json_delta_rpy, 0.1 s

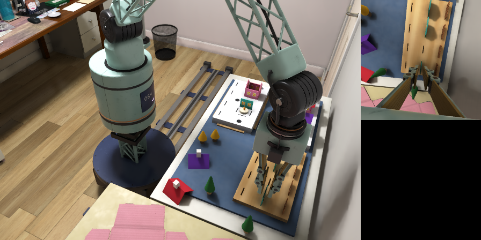R 789 -405 887, 0 0 -100, 100 -2 0, 16. Camera 808 -1013 1629, -33 68 -66, 90 44 0

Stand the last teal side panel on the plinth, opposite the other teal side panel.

{"arm": {"position": {"x": 0.1, "y": -0.1, "z": -4.0}}}
